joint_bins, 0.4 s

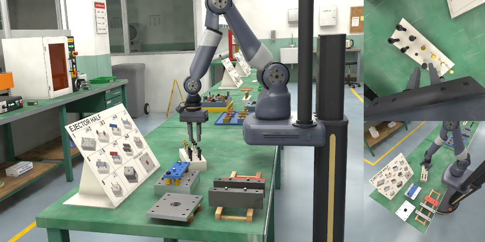R joints -17 40 114 1 26 -63, 372 99 104, -1 0 -100, 98 -18 -1, 24. Torso joints 592. Base. Camera 5 1712 531, 25 -95 -21, -97 -24 -5

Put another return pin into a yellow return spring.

128 136 128 128 120 128 55 128 128 128 128
